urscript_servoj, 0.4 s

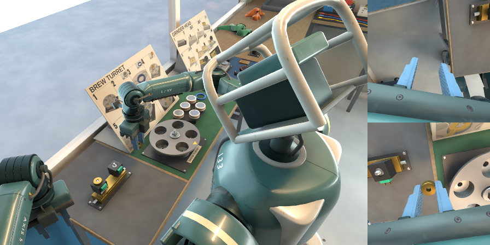R joints 89 14 -82 85 -92 97 -122, 474 -9 121, 0 0 -100, 22 -98 0, 25. L joints 109 73 -97 114 -81 99 -154, 391 341 171, 0 1 -100, -26 -97 -1, 40. Torso joints 354. Base. Camera -30 390 761, 46 -60 -66, -79 -61 0
servoj([1.5457, 0.2400, -1.4356, 1.4755, -1.6094, 1.6965, -2.1293]) # right
rq_move(198) # right
servoj([1.9063, 1.2710, -1.6858, 1.9857, -1.4074, 1.7227, -2.6824]) # left
rq_move(161) # left
set_torso([0.354])
set_base([0.000, 0.000, 0.0000])

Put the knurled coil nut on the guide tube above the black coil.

servoj([1.5633, -0.0523, -1.4553, 1.1277, -1.6281, 1.6714, -2.1929]) # right
rq_move(210) # right
set_base([0.000, 0.000, -0.0001])
